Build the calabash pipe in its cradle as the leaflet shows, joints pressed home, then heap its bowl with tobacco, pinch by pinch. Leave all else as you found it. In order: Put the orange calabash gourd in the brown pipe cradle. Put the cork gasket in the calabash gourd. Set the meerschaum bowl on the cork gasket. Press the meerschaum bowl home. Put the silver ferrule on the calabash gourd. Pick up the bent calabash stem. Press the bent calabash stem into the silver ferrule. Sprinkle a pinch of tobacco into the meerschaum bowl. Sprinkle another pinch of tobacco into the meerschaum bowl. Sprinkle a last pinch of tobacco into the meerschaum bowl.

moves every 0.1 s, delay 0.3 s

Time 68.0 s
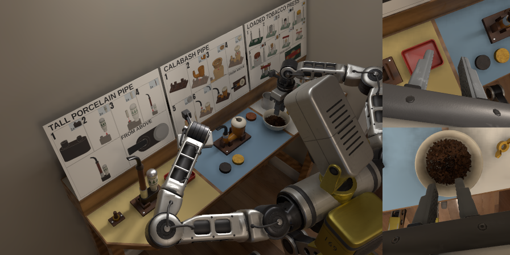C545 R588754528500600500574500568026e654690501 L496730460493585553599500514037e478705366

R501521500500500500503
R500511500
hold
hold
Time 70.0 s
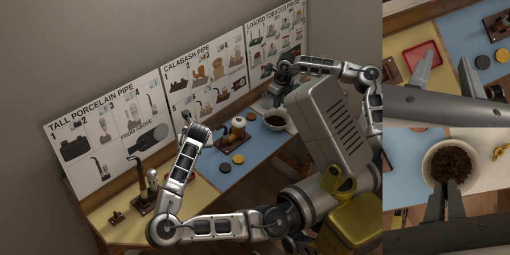C545 R584745531500600500574500568007e650688500 L496730460493585553599500514037e478706366

hold
hold
hold
hold
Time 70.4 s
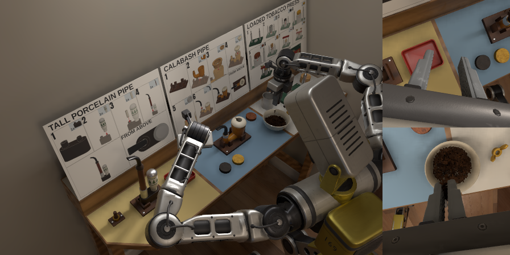C545 R583742531500600500574500568007e648687500 L496730460493585553599500514037e478706366

R501501500
hold
hold
hold
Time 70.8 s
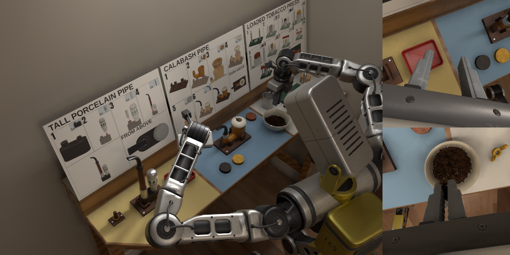C545 R583743531500600500574500568007e648687500 L496730460493585553599500514037e478706366

hold
R489499495
R478499490
R470499486
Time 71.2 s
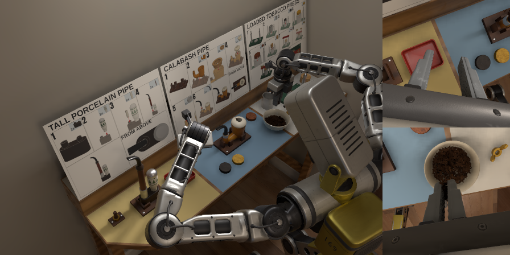C545 R584743531500600500574500568007e649687500 L496730460493585553599500514037e478706366

R467499484
R464499483
R464499483e468498493
R464498483e468498491
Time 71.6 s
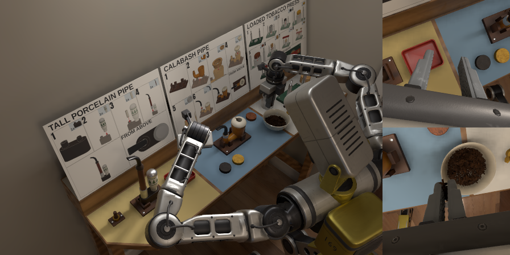C545 R574742527500600500574499568007e642687500 L496730460493585553599500514037e478706366

R464498483500500501500e468501490
R464499483e468504489
R466500484e468505489
R473503487e475505491
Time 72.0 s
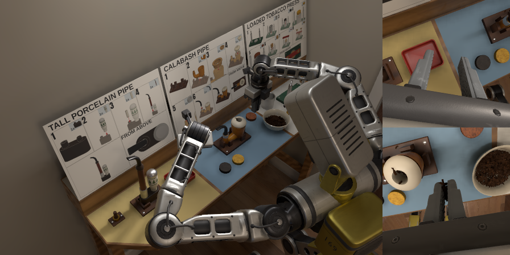C545 R558742519500600500574500568007e628687497 L496730460493585553599500514037e478705366

R481508491e483506494
R491512496e492506498
R497513499500500500507
R500508500
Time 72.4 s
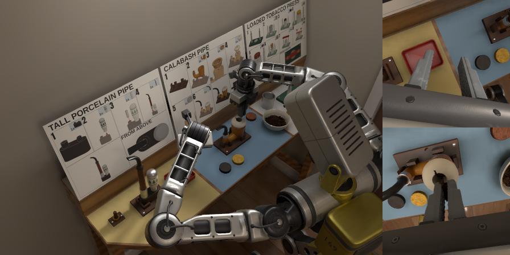C545 R545742513500600500574500568007e615689492 L496730460493585553599500514037e478705366

hold
hold
hold
hold
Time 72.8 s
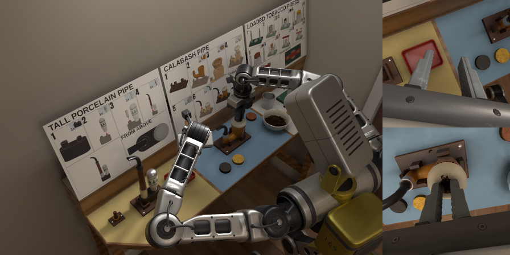C545 R544747512500600500574500568014e613691492 L496730460493585553599500514037e478706366

R501491500
R503483501
R513485505
R525494510
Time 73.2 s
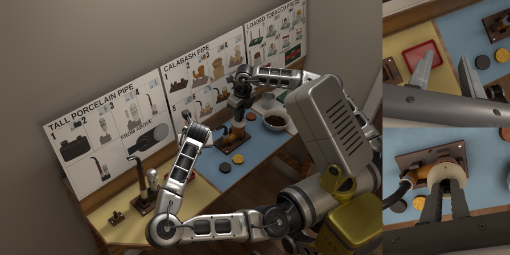C545 R544746512500600500574500568014e613691492 L496730460493585553599500514037e478706366

R536500515
R543501517
R546501518e544494511
R546501518e542496508
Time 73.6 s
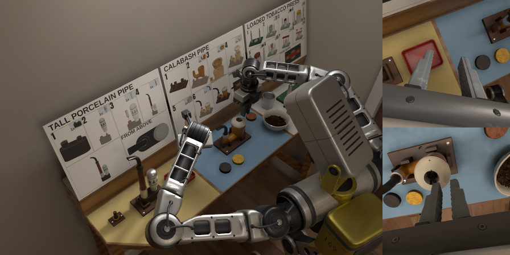C545 R551742515500600500574500568014e618688493 L496730460493585553599500514037e478706366

R545501518e541499506
R544502517e538501504
R536501514
R525501509
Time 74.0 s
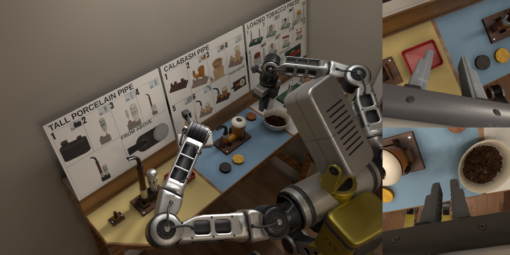C545 R571742523500600500574500568014e637686498 L496730460493585553599500514037e478705366

R513501505
R505500502
hold
hold
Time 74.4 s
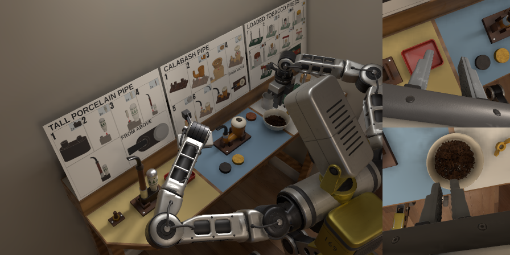C545 R585743528500600500574500568014e650687500 L496730460493585553599500514037e478706366

hold
hold
hold
R499499500
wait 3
R500512503500500500505
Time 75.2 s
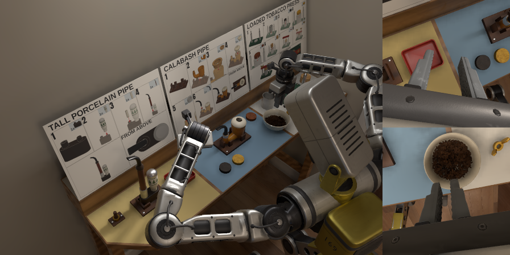C545 R585742529500600500574500568014e651687500 L496730460493585553599500514037e478706366

R500525506500500500514
R501537509
R501543510e498517507
R500544507e497516506
R500540504
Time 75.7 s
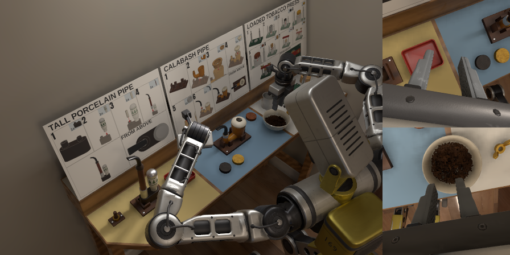C545 R585748530500600500574500568028e651689501 L496730460493585553599500514037e478706366

R500531502
R500521501500500501503
R500510500
R500503500
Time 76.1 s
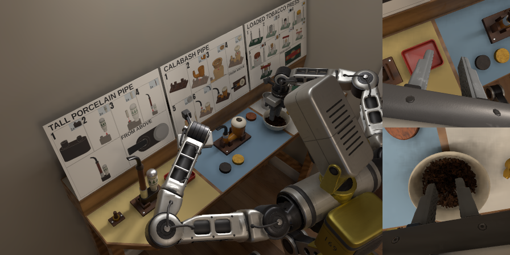C545 R585766533500600500574500568028e649696504 L496730460493585553599500514037e478705366

hold
R500500500500500500478
R500500500
hold
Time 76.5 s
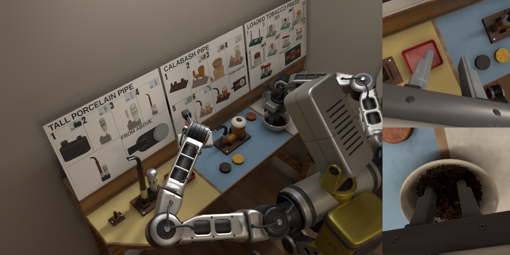C545 R585771533499600500574501568031e649699505 L496730460493585553599500514037e478705366

hold
hold
hold
hold
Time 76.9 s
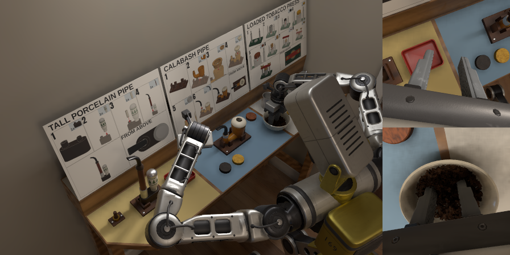C545 R585771533499600500574501568031e649699505 L496730460493585553599500514037e478706366

hold
R500499500
R500491500
R500480500
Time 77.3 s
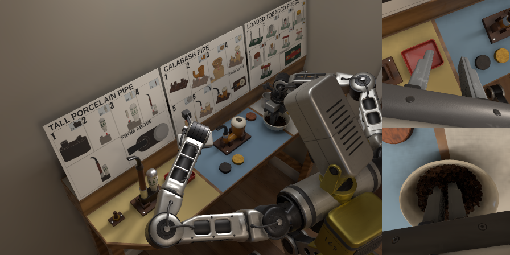C545 R585771533499600500574501568007e649699505 L496730460493585553599500514037e478706366

R499469499
R498462497
R497457496e498480493
R497457496e496479492
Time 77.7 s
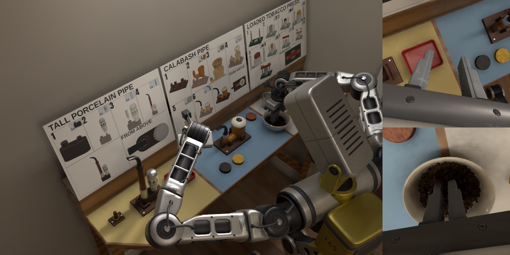C545 R585767533499600500574501568007e650698504 L496730460493585553599500514037e478705366

R497464497
R498475497
R499487499
hold
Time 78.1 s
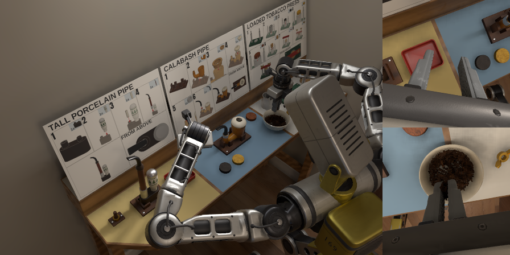C545 R584749532499600500574501568007e650690501 L496730460493585553599500514037e478705366

R500500500
hold
hold
R498500499
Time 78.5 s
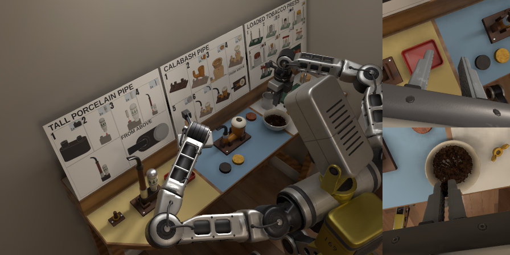C545 R584742531499600500574501568007e649687500 L496730460493585553599500514037e478706366

R488500494
R476500488
R466499484
R460498482
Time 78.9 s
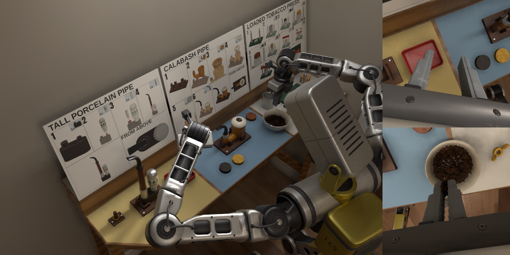C545 R583743531499600500574501568007e649687500 L496730460493585553599500514037e478706366

R459499480500501499500
R459499480e462498490
R459499480501500500500e462499488
R460499481e463502487
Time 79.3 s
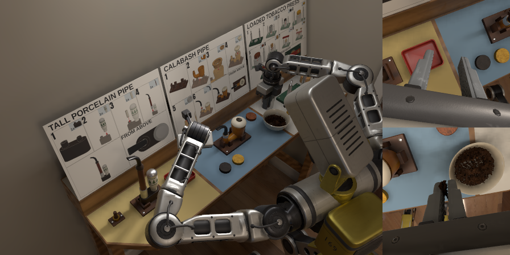C545 R570742525500600500574501568007e637687499 L496730460493585553599500514037e478705366

R465503484
R472506487
R484511493
R495514498500500501507
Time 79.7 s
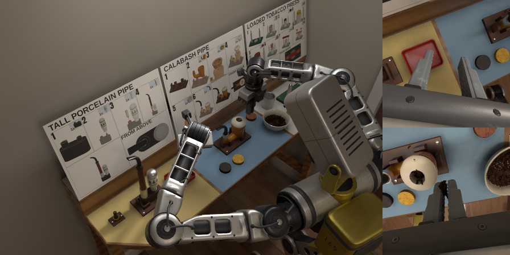C545 R552742516501600500574499567007e621687494 L496730460493585553599500514037e478706366

R500510500
R501504500500500500500
R500500500
hold
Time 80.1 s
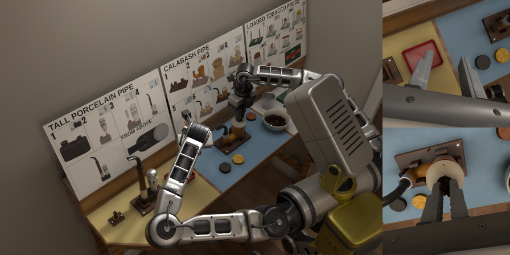C545 R544746512500600500574500567014e614690492 L496730460493585553599500514037e478705366

hold
hold
R501491500
R503483501
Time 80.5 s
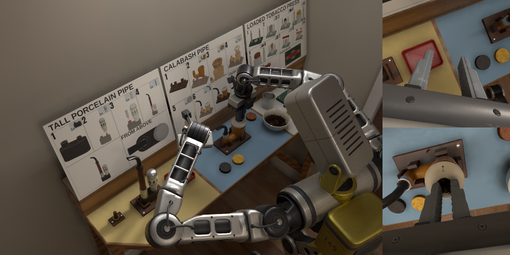C545 R545747513500600500574500567014e614691493 L496730460493585553599500514037e478705366

R512485505
R524494510
R536500515
R542501517e540492511
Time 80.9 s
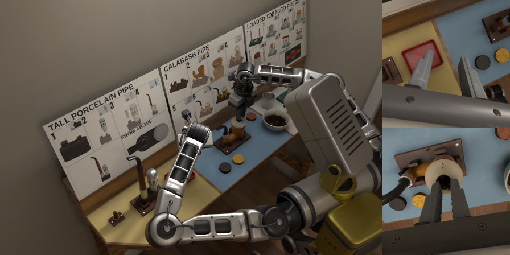C545 R545743513500600500574500567014e614689492 L496730460493585553599500514037e478705366

R545501518
R546501518
R546501518
R543501517
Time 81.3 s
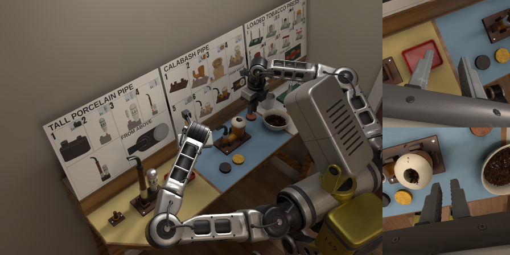C545 R559742518500600500574500567014e628686497 L496730460493585553599500514037e478706366

R535501513
R525501510
R513501505
R504500501
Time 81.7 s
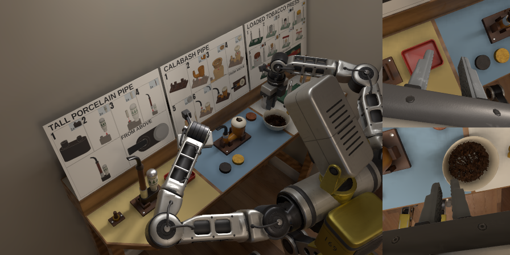C545 R579742526500600500574500567014e646686500 L496730460493585553599500514037e478706366

hold
hold
R502512501500500500505e501500500
R504525502500500500514
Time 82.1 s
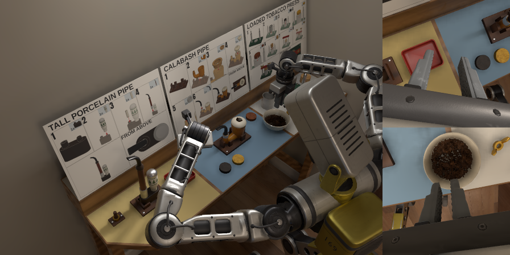C545 R585743529500600500574500567014e652687500 L496730460493585553599500514037e478706366

R506536504
R507543504
R506544503
R503539502
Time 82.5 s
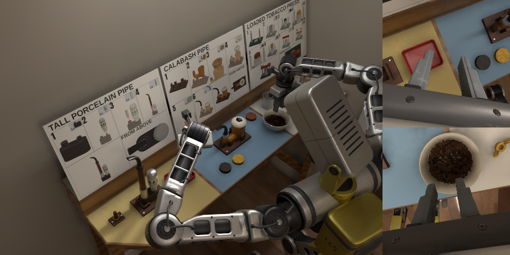C545 R586750529500600500574500567028e652688500 L496730460493585553599500514037e478706366

R501530501
R500521500500500500503
R500510500
hold
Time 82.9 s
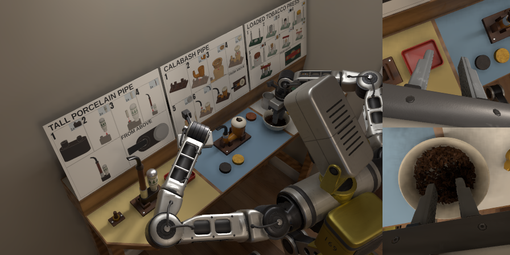C545 R589767530500600500574500567028e654696503 L496730460493585553599500514037e478706366

R500501500
R500500500500500500477
R500500500
hold
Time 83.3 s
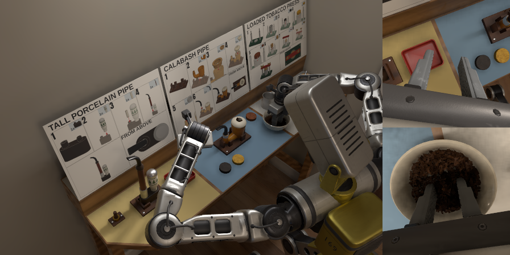C545 R589771530500600500574500567031e653699504 L496730460493585553599500514037e478706366

hold
R500498500
R500490500e501493498
R499480500e501488496
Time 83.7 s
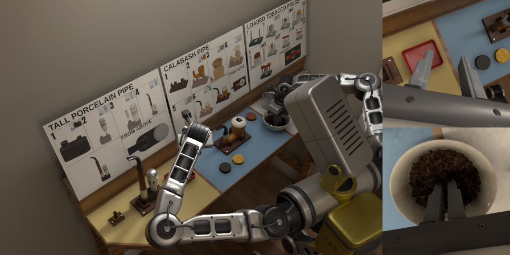C545 R589771530500600500574500567007e653699504 L496730460493585553599500514037e478706366

R496469502
R492462504
R489457505
R488457506
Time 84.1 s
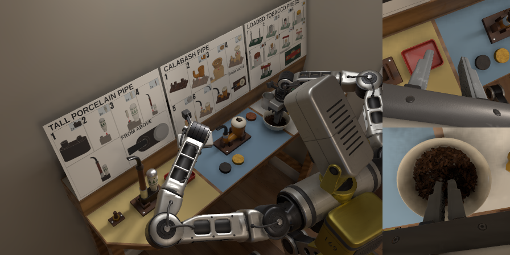C545 R588765530500600500574500567006e653696503 L496730460493585553599500514037e478705366

R490465505
R493475503
R497487502
hold
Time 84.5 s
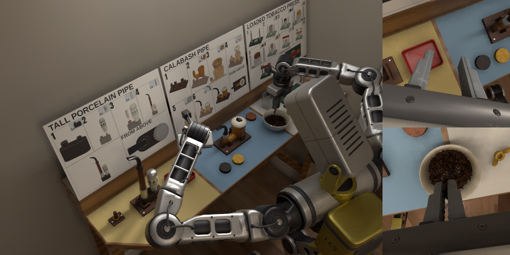C545 R584747533500600500574500567006e649690501 L496730460493585553599500514037e478706366

hold
hold
R500500500
R499500500
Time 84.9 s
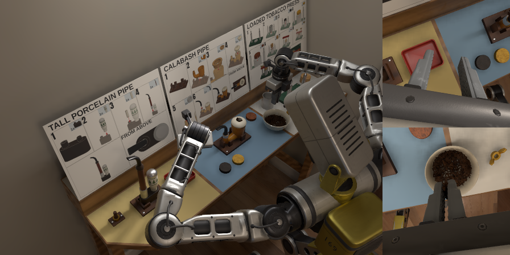C545 R582742533500600500574500567006e647688501 L496730460493585553599500514037e478706366

R491500496e493496498
R479500489e484496497
R468499483e476497496
R463499480500499500500e471498495
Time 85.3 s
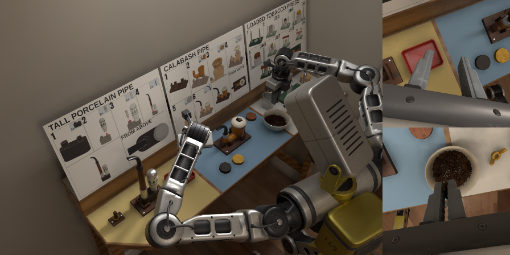C545 R582743533500600500574500567006e646688501 L496730460493585553599500514037e478706366

R460498478e468499493
R460499478500500501500e467500492
R460499479
R460499479
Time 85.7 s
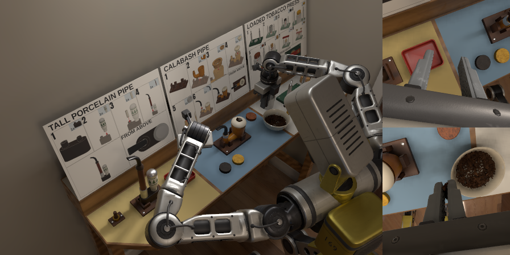C545 R568742526500600500574500568006e637687499 L496730460493585553599500514037e478705366

R464501480
R470505484
R482510490
R493514496500500500508
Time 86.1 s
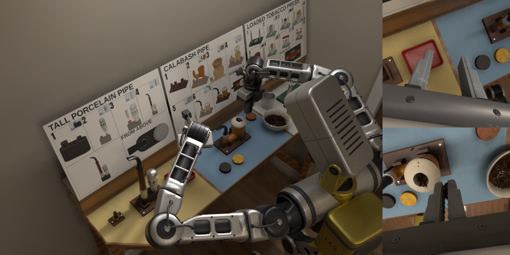C545 R551742516500600500574500568006e621688495 L496730460493585553599500514037e478705366

R499511500
hold
R500501500
hold
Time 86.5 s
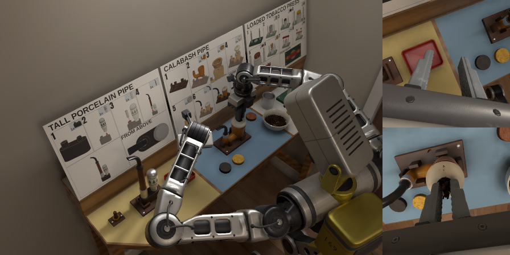C545 R544746513500600500574500568014e613691492 L496730460493585553599500514037e478705366

hold
R501491500
R503483501
R512485506
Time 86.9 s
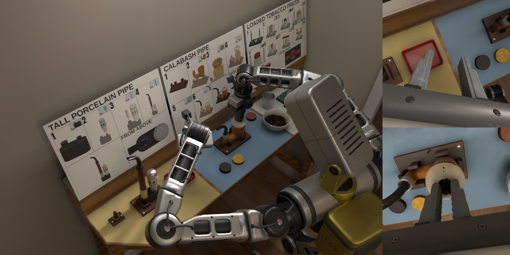C545 R544747513500600500574500568014e613691493 L496730460493585553599500514037e478705366

R523494511
R535499516e534491511
R542501519
R544501521
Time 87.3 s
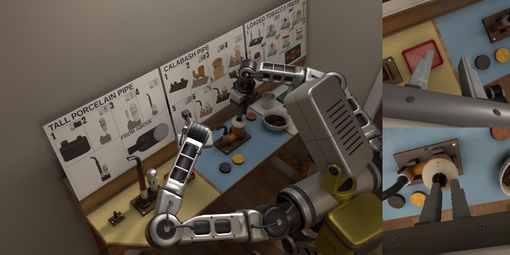C545 R548742514500600500574500568014e615689493 L496730460493585553599500514037e478705366

R545502521500500500500
R544501520
R542501519e536500503
R534501515e528500501
